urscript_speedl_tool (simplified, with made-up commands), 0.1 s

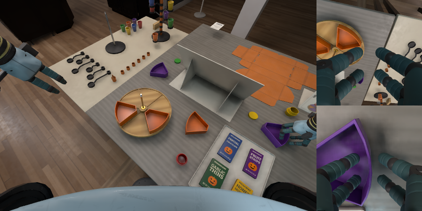R 627 628 222, -1 100 -1, 77 0 -64, 24, tips 18 -21 130, 19 20 131, -19 20 130, -19 -20 131. L -329 319 289, 13 97 23, -87 0 50, 16, tips 19 16 131, 19 -16 131, -19 -16 131, -19 16 131. Base. Head 0 57. Camera 658, 0 84 54, 100 0 0

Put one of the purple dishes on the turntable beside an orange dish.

right: speedl(in_tool([0.000, 0.000, 0.000, 0.00, 0.00, 0.00]), a=5)
right: rq_move(199)
right: set_thumb([0.000, 0.000, 0.000])
right: set_index([0.000, 0.000, 0.000])
right: set_middle([0.000, 0.000, 0.000])
right: set_ring([0.000, 0.000, 0.000])
left: speedl(in_tool([0.000, 0.000, 0.000, 0.00, 0.00, 0.00]), a=5)
left: rq_move(217)
left: set_thumb([0.000, 0.000, 0.000])
left: set_index([0.000, 0.000, 0.000])
left: set_middle([0.000, 0.000, 0.000])
left: set_ring([0.000, 0.000, 0.000])
set_base([0.000, 0.000, 0.00])
set_head([0.00, 0.00])
